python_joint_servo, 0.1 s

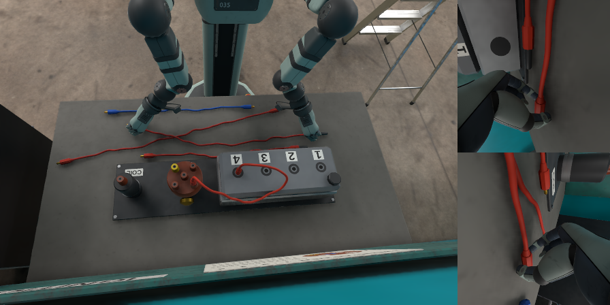R joints 110 5 11 115 62 23 22, 420 -373 11, -25 -59 -77, 92 -39 0, 15, tips 12 20 104, 13 58 105, 6 36 62, -9 34 55. L joints 109 2 21 111 64 33 6, 480 288 11, 0 65 -76, -100 -1 0, 15, tips 12 -20 105, 12 -59 105, 5 -36 62, -8 -34 55. Torso joints 712. Base. Camera 863 -131 829, -37 10 -92, 9 99 7
right.servo_j([1.928, 0.089, 0.196, 2.000, 1.087, 0.407, 0.384])
right.gripper.move(0.015)
right.move_thumb(0.012, 0.020, 0.104)
right.move_index(0.013, 0.058, 0.105)
right.move_middle(0.006, 0.036, 0.062)
right.move_ring(-0.009, 0.034, 0.055)
left.servo_j([1.900, 0.026, 0.362, 1.935, 1.123, 0.584, 0.110])
left.gripper.move(0.015)
left.move_thumb(0.012, -0.020, 0.105)
left.move_index(0.012, -0.059, 0.105)
left.move_middle(0.005, -0.036, 0.062)
left.move_ring(-0.008, -0.034, 0.055)
torso.move(0.712)
base.move(0.000, 0.000, 0.000)

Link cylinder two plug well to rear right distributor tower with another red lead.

right.servo_j([1.926, 0.090, 0.195, 1.998, 1.084, 0.409, 0.382])
right.gripper.move(0.009)
right.move_thumb(0.012, 0.024, 0.104)
right.move_index(0.013, 0.054, 0.105)
right.move_middle(0.005, 0.037, 0.062)
left.servo_j([1.897, 0.027, 0.360, 1.932, 1.121, 0.586, 0.110])
left.gripper.move(0.006)
left.move_thumb(0.013, -0.026, 0.105)
left.move_index(0.012, -0.054, 0.105)
